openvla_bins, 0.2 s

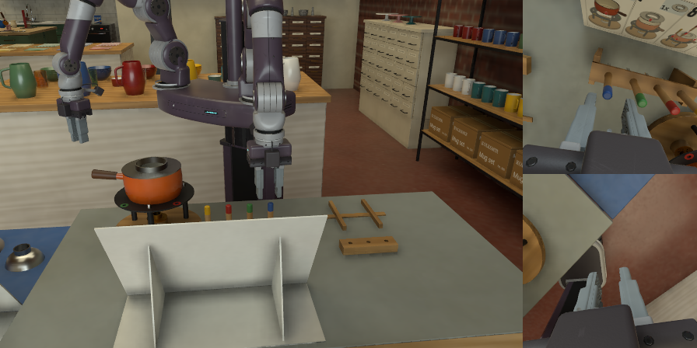R -562 -112 1342, 1 92 39, -87 -18 46, 25. L 18 41 1023, 0 92 38, -98 7 -16, 34. Base. Camera 645, -1 -92 -38

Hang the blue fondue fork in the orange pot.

128 128 128 128 128 128 68 130 140 134 129 126 127 92 128 128 128
